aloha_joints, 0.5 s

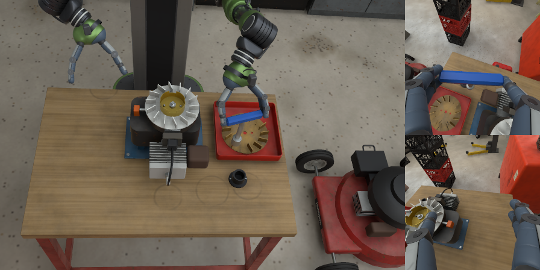R joints 17 -19 130 61 -89 48, 474 -176 331, 79 22 -57, 27 -96 0, 126, tips 0 -75 145, 12 74 146, -12 74 146. L joints 6 1 118 34 -75 89, 607 236 336, 65 19 -73, 28 -96 0, 104, tips 0 60 146, 12 -61 147, -12 -61 147. Torso joints 757. Base. Camera 1284 -1 1319, -53 10 -84, 3 99 10
[0.110, 0.022, 2.066, 0.596, -1.301, 1.546, 0.82, 0.000, 0.060, 0.146, 0.012, -0.061, 0.147, -0.012, -0.061, 0.147, 0.297, -0.334, 2.273, 1.072, -1.556, 0.840, 1.00, 0.000, -0.075, 0.145, 0.012, 0.074, 0.146, -0.012, 0.074, 0.146, 0.757, 0.000, 0.000, 0.000]

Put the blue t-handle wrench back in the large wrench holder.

[0.296, 0.087, 1.637, 0.901, -1.312, 0.979, 0.70, 0.000, 0.028, 0.146, 0.012, -0.034, 0.148, -0.012, -0.032, 0.148, 0.298, -0.336, 2.274, 1.072, -1.556, 0.839, 1.00, 0.000, -0.076, 0.145, 0.012, 0.074, 0.147, -0.012, 0.075, 0.146, 0.757, 0.000, 0.000, 0.000]
